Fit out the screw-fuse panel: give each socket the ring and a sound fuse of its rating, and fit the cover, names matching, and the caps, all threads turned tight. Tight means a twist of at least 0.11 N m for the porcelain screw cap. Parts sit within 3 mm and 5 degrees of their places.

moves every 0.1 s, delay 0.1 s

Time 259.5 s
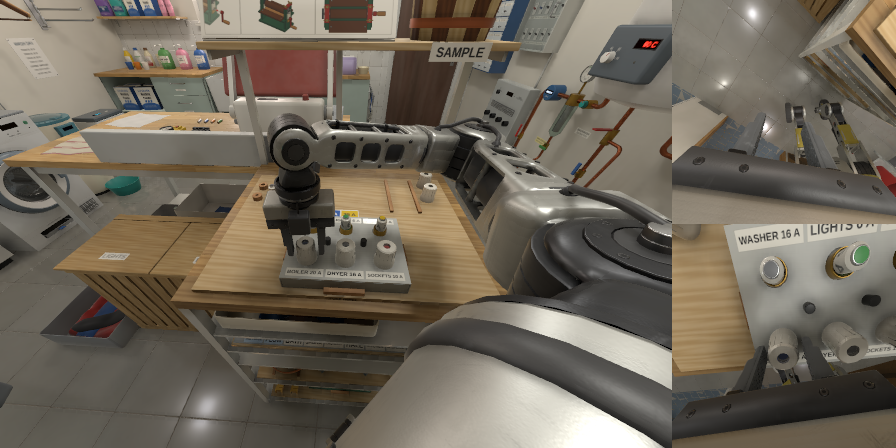C541 R483584327500600500599500516048e553539341 L409568262500600500593500537051e382511195 E460541

R500500500500442500500
R500500500500443500500
R500500500500443500500e499497500
R500500500500442500500
R500500500500442500500
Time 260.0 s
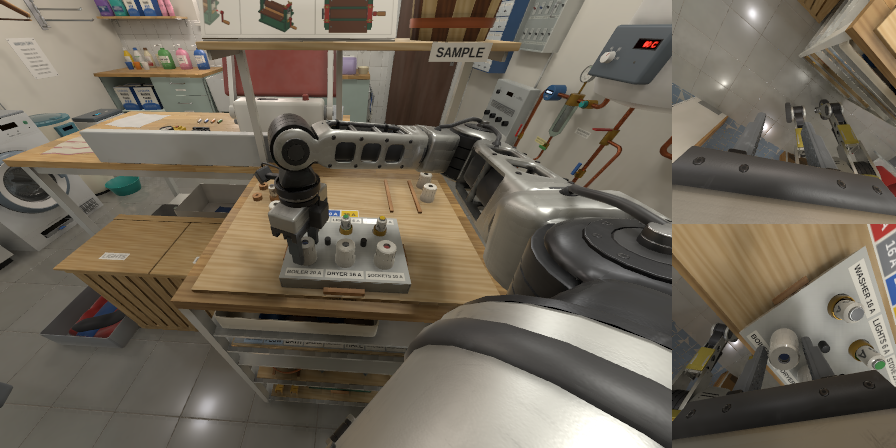C541 R483584327500600500530500595048e553539341 L409568262500600500593500537051e382511195 E460541

R500500500500442500500
R500500500501452500482
R500500500501474500500
hold
hold
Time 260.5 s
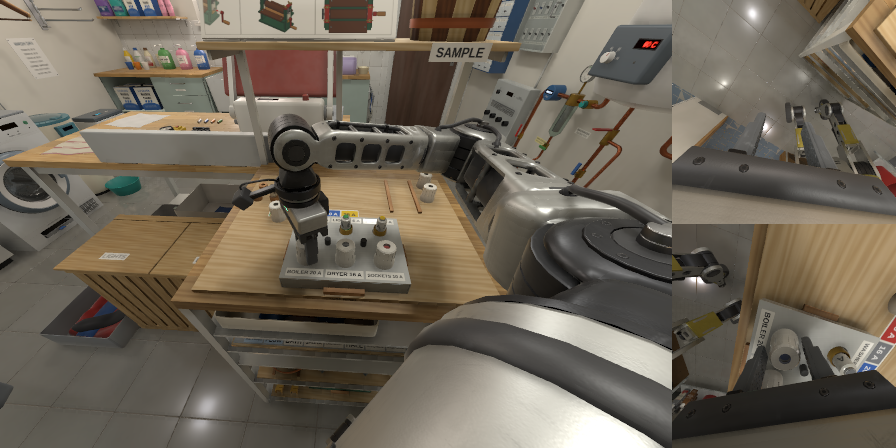C541 R483584327500600501454499589048e553539341 L409568262500600500593500537051e382511195 E460541

hold
hold
hold
hold
R500500499499508500500
R500500499499529500500e499498500
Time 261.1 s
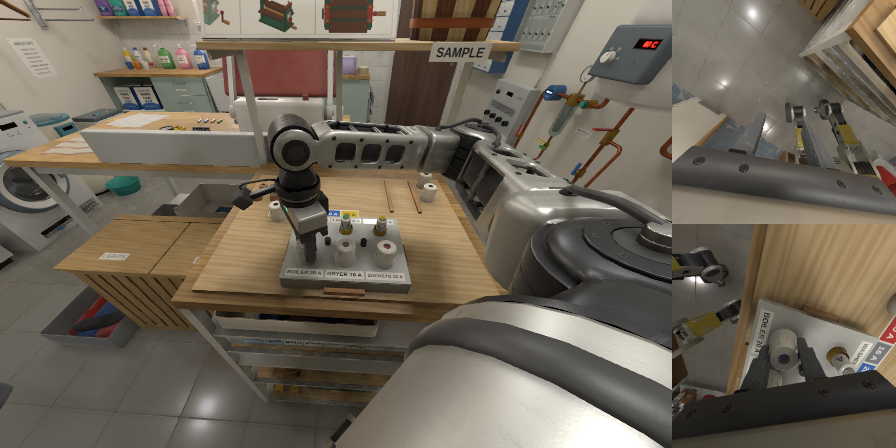C541 R483584327500600501455499589037e553539341 L409568262500600500593500537051e382511195 E460541

R500500499500547500500
R500500499500553500500
R500500499499553500500
R500500499500553500500e502499501
R500500499500553500500
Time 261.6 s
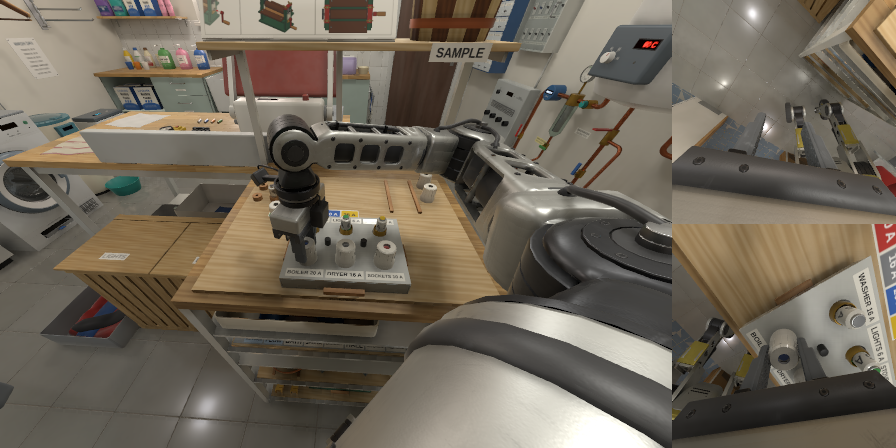C541 R483584327500600501542499591037e553540341 L409568262500600500593500537051e382511195 E460541

R500500499500553500500
R500500499500553501500
R500500499500553501500
R500500499500551500500
R500500499500544500500e500498500
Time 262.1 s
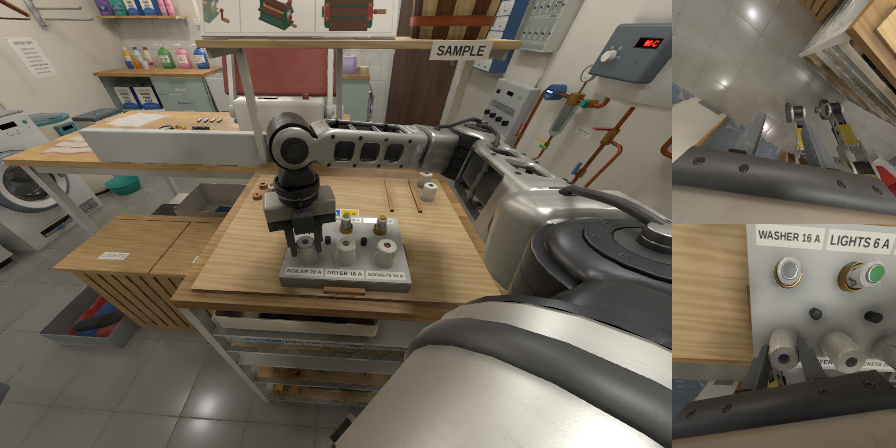C541 R483583327501600500597499523036e552539341 L409567262500600500593500537051e382511195 E460541

R500500499500537500500
R501500501500532500500
R501500502500524500500
R501500502501513499500
hold
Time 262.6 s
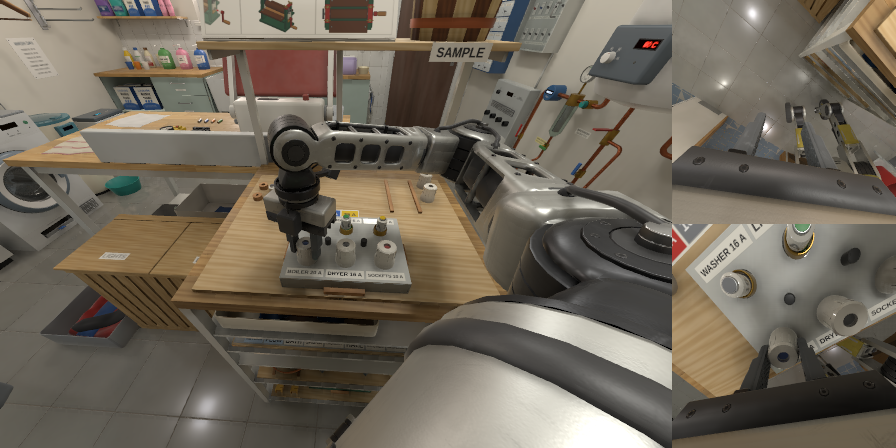C541 R483584326500600500591500458037e553540341 L409568262500600500593500537051e382511195 E460541

hold
R501500501500502500514
hold
R501500501
hold
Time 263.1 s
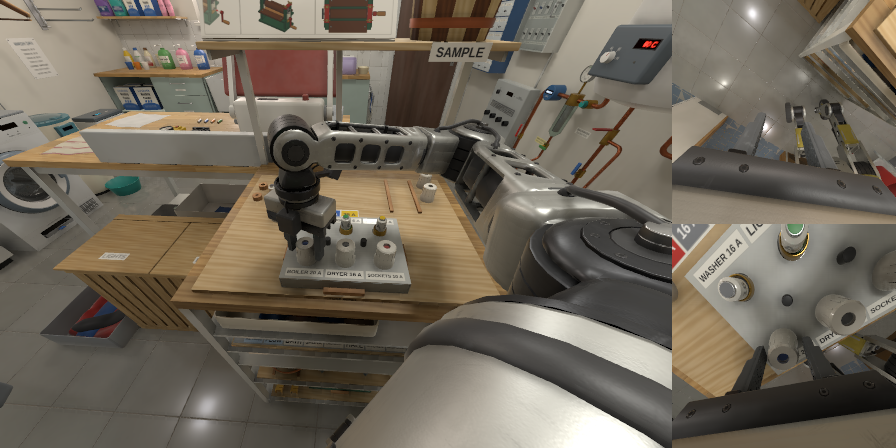C541 R483584326500600500590500456050e553540341 L409568262500600500593500537051e382511195 E460541

hold
hold
R500490500
R501479501500498500500
R504471506500491500500
R509469513499482500500
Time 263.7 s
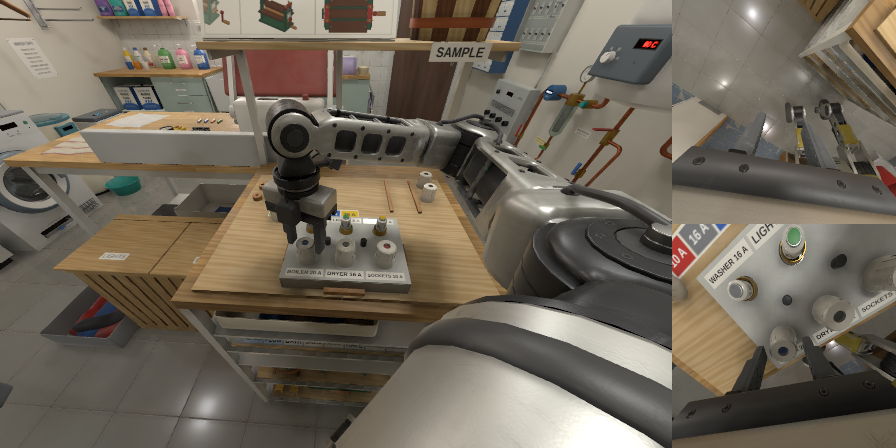C541 R483578327500600500591500459050e552538342 L409568262500600500593500537051e382511195 E460541

R519479526499474500500
R527492538499469500500
R530503542499467500500
R530508542499466500500
R530511542499465499500
